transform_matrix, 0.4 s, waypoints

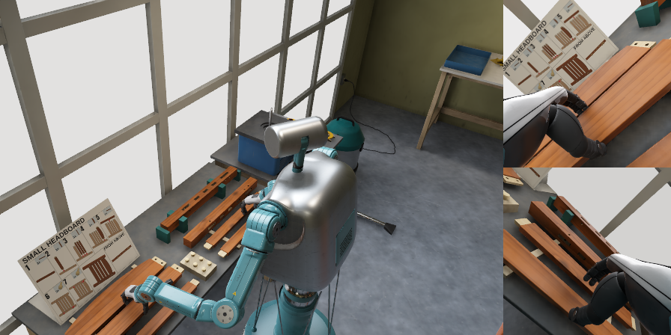R 354 -150 91, -1 0 -100, 100 0 -1, 57, tips 15 11 124, 21 83 126, 4 83 125. L 450 504 59, 0 0 -100, -100 0 0, 64, tips 15 -8 125, 20 -86 126, 4 -86 125. Base. Camera -385 1175 1474, 40 -70 -59, -84 -53 6
right matrix: 0.001 1.000 -0.005 0.354 1.000 -0.001 -0.003 -0.150 -0.003 -0.005 -1.000 0.091; gripper: 0.057; thumb: 0.015 0.011 0.124; index: 0.021 0.083 0.126; middle: 0.004 0.083 0.125
left matrix: -0.004 -1.000 -0.002 0.450 -1.000 0.004 0.002 0.504 -0.002 0.002 -1.000 0.059; gripper: 0.064; thumb: 0.015 -0.008 0.125; index: 0.020 -0.086 0.126; middle: 0.004 -0.086 0.125
base: 0.000 0.000 0.000

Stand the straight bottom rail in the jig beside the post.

right matrix: -0.001 1.000 -0.004 0.354 1.000 0.001 -0.004 -0.151 -0.004 -0.004 -1.000 0.091; thumb: 0.015 0.010 0.124; middle: 0.004 0.083 0.126
left matrix: -0.219 -0.943 0.252 0.483 -0.941 0.273 0.200 0.433 -0.257 -0.193 -0.947 0.162; gripper: 0.049; thumb: 0.017 -0.046 0.117; index: 0.020 -0.060 0.122; middle: 0.004 -0.072 0.122
